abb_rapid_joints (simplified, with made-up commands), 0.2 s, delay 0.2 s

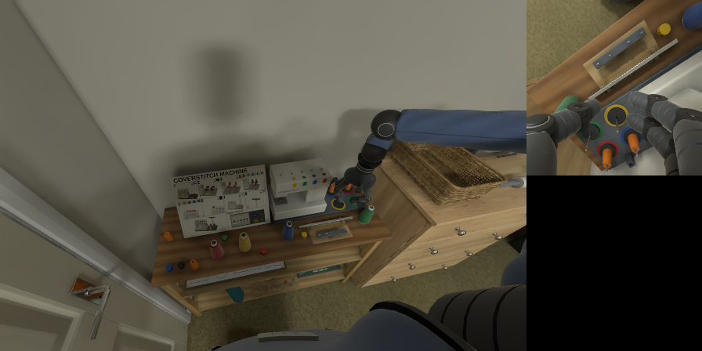R joints 100 75 -116 120 -73 -7 84, 567 -495 203, 3 1 -100, 63 77 2, 33, tips 0 -29 177, 15 27 178, -15 27 178. Torso joints 822. Base. Camera 132 -27 879, 69 -15 -71, -22 -98 -1
MoveAbsJ [99.9,74.5,-115.9,120.2,-73.1,-6.8,83.5], v10, fine, tool0;
g_MoveTo 33.5;
Set_thumb [0.0,-28.6,176.8];
Set_index [15.2,27.5,177.9];
Set_middle [-15.2,27.2,178.0];
Set_torso [821.5];
Set_base [0.0,0.0,0.0];

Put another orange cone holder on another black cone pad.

MoveAbsJ [97.3,65.9,-116.1,129.3,-71.6,-10.3,95.0], v400, fine, tool0;
g_MoveTo 34.2;
Set_thumb [0.0,-29.0,176.7];
Set_index [15.2,28.0,177.9];
Set_middle [-15.2,28.0,178.0];
